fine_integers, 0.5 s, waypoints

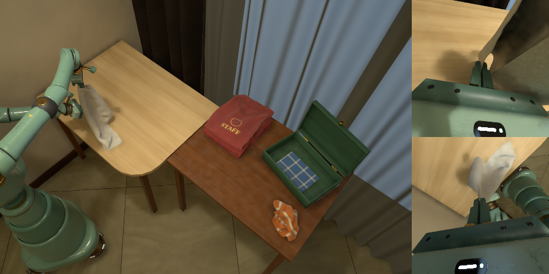R 570 58 373, 5 14 -99, -61 -78 -14, 2. L 582 103 137, 81 -19 -55, -23 -97 0, 2. Base. Camera 131 -1100 1615, 42 34 -84, 65 -76 2
57021,5817,37295,-28378,9656,4,225,58204,10307,13672,26558,-3124,14332,193,0,0,0

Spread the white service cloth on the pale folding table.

56804,4102,38109,-30133,5369,-1033,0,57522,12313,16550,27341,-4133,12289,90,-3,4,-1
